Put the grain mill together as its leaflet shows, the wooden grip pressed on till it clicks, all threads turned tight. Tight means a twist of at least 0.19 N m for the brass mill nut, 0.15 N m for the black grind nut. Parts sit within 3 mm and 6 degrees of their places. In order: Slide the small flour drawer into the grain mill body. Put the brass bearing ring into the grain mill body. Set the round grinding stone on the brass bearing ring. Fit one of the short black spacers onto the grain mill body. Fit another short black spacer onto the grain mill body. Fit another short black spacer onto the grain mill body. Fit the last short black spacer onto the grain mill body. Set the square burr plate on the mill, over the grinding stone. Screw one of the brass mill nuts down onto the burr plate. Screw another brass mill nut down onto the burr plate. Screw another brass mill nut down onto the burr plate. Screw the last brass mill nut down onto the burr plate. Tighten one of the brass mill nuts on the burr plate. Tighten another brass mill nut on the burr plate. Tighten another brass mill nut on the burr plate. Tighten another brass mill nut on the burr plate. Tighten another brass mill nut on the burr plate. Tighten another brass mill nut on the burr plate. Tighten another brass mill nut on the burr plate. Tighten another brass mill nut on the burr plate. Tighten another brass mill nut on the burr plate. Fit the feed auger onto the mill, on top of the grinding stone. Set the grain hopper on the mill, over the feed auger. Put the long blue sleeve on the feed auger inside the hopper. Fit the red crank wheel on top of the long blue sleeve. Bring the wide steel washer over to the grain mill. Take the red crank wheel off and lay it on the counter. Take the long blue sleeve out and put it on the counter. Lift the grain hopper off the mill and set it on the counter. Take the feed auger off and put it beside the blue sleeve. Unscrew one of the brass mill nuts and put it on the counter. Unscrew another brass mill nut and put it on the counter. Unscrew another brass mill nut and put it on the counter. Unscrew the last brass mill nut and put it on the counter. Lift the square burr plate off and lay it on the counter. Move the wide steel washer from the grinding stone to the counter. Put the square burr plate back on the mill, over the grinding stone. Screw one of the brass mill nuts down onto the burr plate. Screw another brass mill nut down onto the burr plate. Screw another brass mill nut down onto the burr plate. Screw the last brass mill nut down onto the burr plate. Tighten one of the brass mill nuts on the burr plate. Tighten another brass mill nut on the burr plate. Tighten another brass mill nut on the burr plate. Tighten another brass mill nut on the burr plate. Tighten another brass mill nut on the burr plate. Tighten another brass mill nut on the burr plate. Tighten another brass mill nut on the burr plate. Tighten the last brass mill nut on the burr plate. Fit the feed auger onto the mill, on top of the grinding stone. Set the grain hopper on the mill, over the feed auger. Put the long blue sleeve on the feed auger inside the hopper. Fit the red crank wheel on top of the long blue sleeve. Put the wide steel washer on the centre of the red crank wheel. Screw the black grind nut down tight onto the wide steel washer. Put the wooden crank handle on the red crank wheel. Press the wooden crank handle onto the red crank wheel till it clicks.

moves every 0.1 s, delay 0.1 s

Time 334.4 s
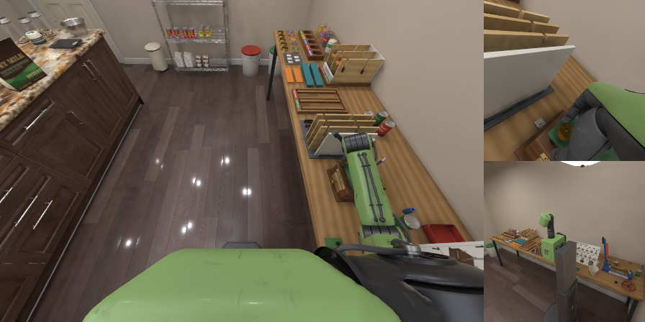C558 R617652342500600500594500533022t515523624i515577626m506544574r490540566e594617259 E500558

R490499490499500500500i500494499
R487500496499495500500
R487501501500492500500
R488500507500491500500i501497500
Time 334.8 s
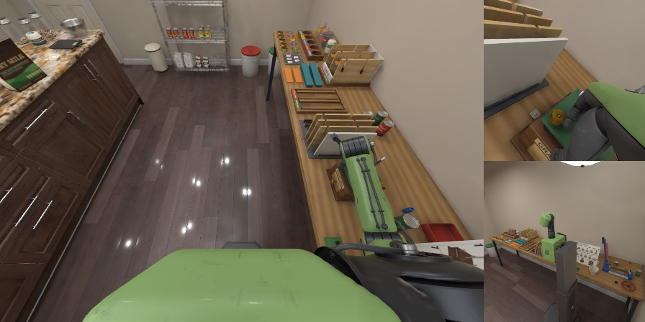C558 R614652337500600500594500534020t515523624i514572625m507544574r490540566e594619255 E500558

R491500512500492500500
R496500517501493500500
R502501518500496500500
R508501514i500505501
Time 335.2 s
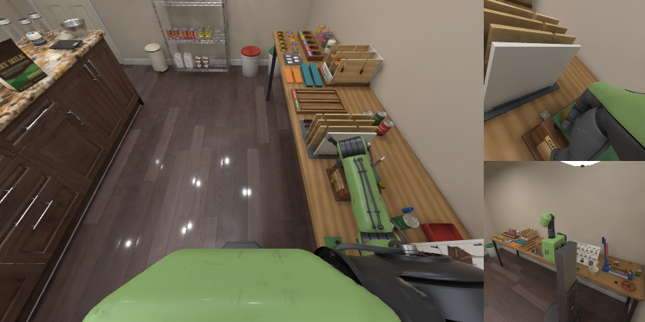C558 R611652341500600500590500543017t515523624i515566625m507544574r490540566e593619258 E500558

R512501509500502500500i500507501
R514501502500505500500i499507501
R513500496500508500500i499507501
R511500490500509500500
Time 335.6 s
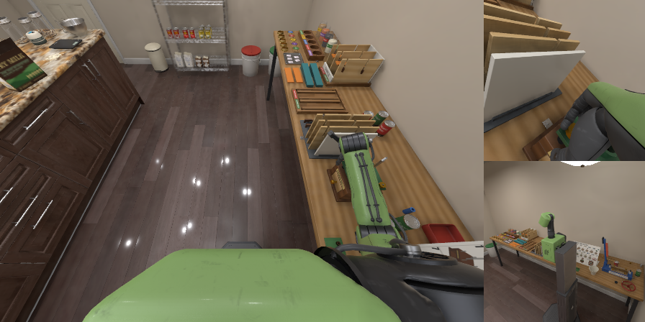C558 R615652345500600500591500542018t515523624i516569625m506544574r490540566e592618260 E500558

R508501485500509500500i498503500
R501500483500507500500i498498500
R495499485i499496500
R490500490499499500500i500495499
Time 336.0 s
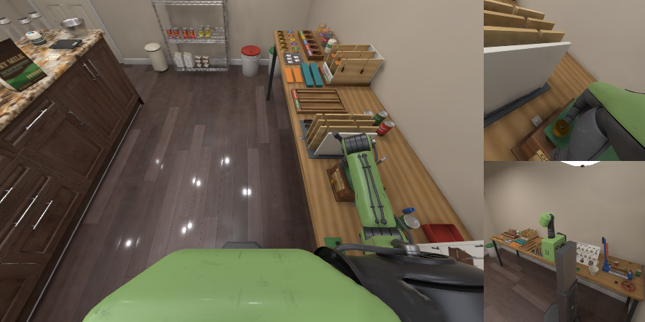C558 R617652340500600501595500531022t515523624i514577626m506544574r490540566e594617259 E500558

R488500496499496500500
R487500502500493500500i501497499
R488500507500491500500i501497500
R492500512500491500500
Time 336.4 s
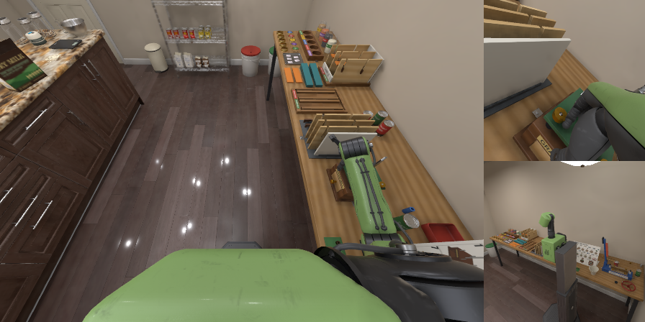C558 R613652338500600500594500535020t515523624i514572625m507544574r490540566e594619256 E500558

R496500517501493500500
R502501518500496500500
R507502515i500505501
R512502509500502500500i500507501
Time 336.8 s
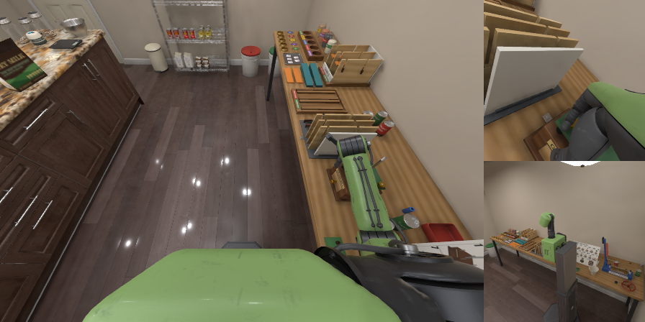C558 R612651343500600500590500544016t515523624i516565625m507544574r490540566e593619259 E500558

R514502502500505500500i499508501
R513500496500508500500i499507501
R511500490500509500500
R508501485499509500500
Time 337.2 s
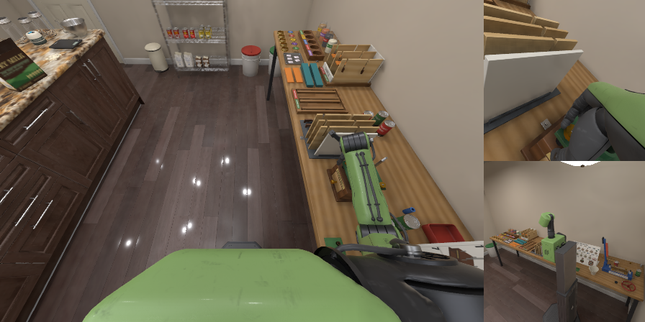C558 R616652344500600501592500539020t515523624i516572626m506544574r490540566e593618260 E500558

R502501483499507500500
R495499486i499496499
R490499490500500500500i499495499
R488500496500496500500i500496499
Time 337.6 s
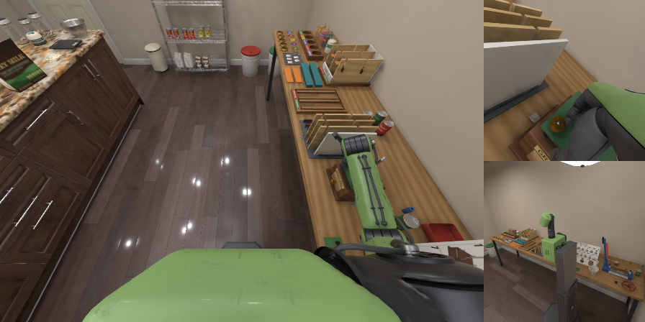C558 R616652339500600500595500531021t515523624i515575626m506544574r490540566e594618258 E500558

R487500501500493500500i500496500
R489500507500491500500i501496500
R491500512500491500500
R495500517501493500500
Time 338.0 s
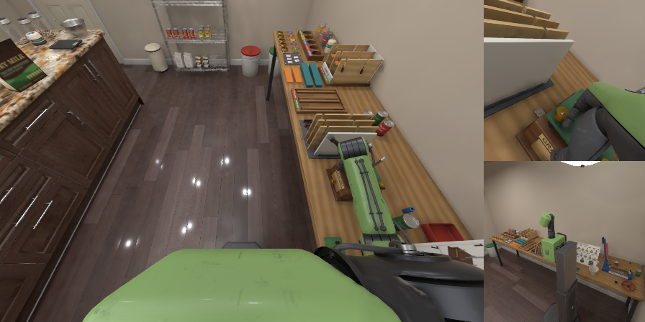C558 R612652338500600499592500538019t515523624i514571625m507544574r490540566e594619256 E500558

R501501518500496500500
R508502515i500504501
R512501509500502500500i500506501
R514501501500505500500i500507501
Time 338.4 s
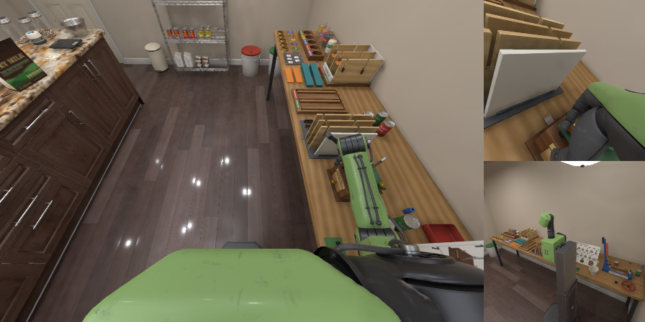C558 R613652344500600500590500544017t515523624i516566625m507544574r490540566e592618260 E500558

R513500496500507500500
R509500495500505500500i499504500
Ri498502500
R501500497500501500500
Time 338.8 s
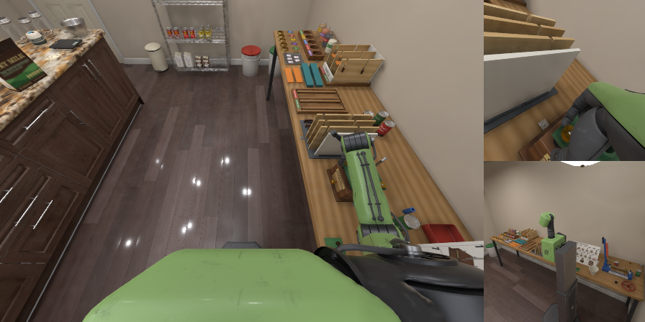C558 R617652344500600500593500538020t515523624i516573626m506544574r490540566e593617261 E500558

hold
Ri499497500
R501500495500503500500i499496499
R502500489500506500500i500495499
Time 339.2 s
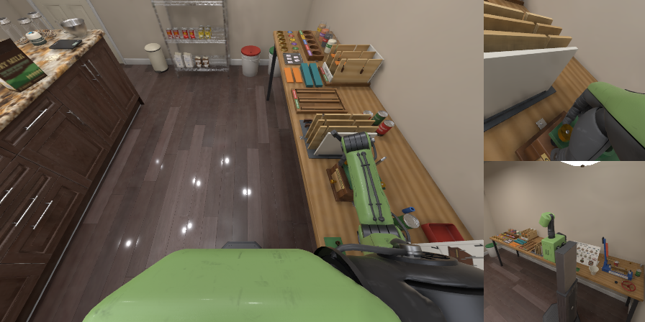C558 R617652344500600500593500537021t515523624i515575626m506544574r490540566e593617261 E500558

R499500485500506500500i500494499
R495499485500504500500i500492499
R490499490500500500500i501492499
R487499496500496500500i501494499
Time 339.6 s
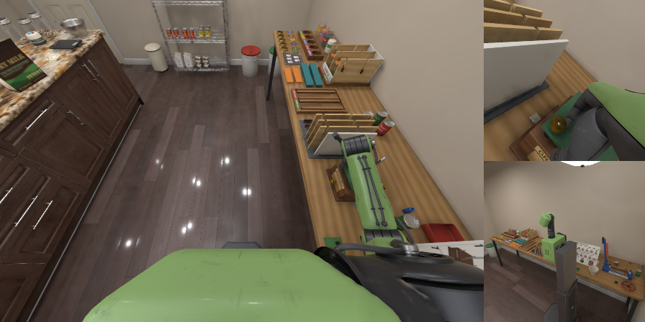C558 R616652339500600500595500531020t515523624i514573625m507544574r490540566e594618257 E500558

R486500502499493500500i501496500
R489500507500491500500
R492500512500491500500
R496501515500493500500i500502501
